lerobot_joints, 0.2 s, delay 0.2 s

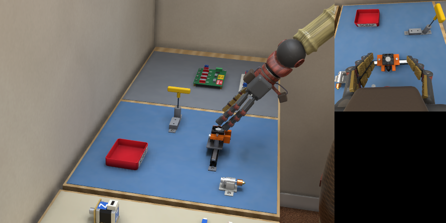R joints -32 -34 64 103 -43 17 56, 494 231 126, 59 14 -80, 24 -97 1, 94. Torso joints 134. Camera 54 1682 844, 36 -83 -43, -91 -42 4
{"j1.pos": -32.3, "j2.pos": -34.4, "j3.pos": 63.6, "j4.pos": 102.6, "j5.pos": -42.5, "j6.pos": 16.6, "j7.pos": 55.8, "grip.pos": 71, "t1.pos": 133.6}

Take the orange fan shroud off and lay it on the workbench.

{"j1.pos": -34.4, "j2.pos": -39.1, "j3.pos": 68.8, "j4.pos": 101.6, "j5.pos": -46.9, "j6.pos": 17.0, "j7.pos": 61.7, "grip.pos": 71, "t1.pos": 133.7}
